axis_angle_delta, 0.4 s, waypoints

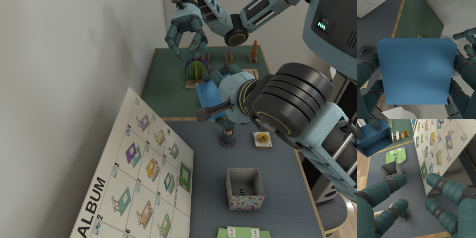R 491 -84 289, 25 80 -54, 87 -43 -25, 21, tips 19 -19 131, 19 19 131, -19 19 131, -19 -19 131. L 464 106 281, 6 -81 -59, 12 -58 81, 77, tips 19 46 131, 19 -47 131, -19 -47 132, -19 47 132. Base. Camera 612 460 600, -10 -70 -71, -97 22 -8

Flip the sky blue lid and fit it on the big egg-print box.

right position: -1.4 -2.6 -1.5; rotation: -0.82 0.05 -0.57 17.8; gripper: 2.2; thumb: 0.0 0.0 0.0; index: 0.0 0.0 -0.1; middle: 0.0 0.1 0.0; ring: 0.0 0.1 0.0
left position: -0.7 2.7 -2.4; rotation: 0.95 -0.17 -0.26 18.9; gripper: 6.2; thumb: 0.0 -0.3 0.0; index: 0.0 0.4 0.0; middle: 0.0 0.4 0.1; ring: 0.0 -0.3 0.1
base: 0.0 0.0 0.0
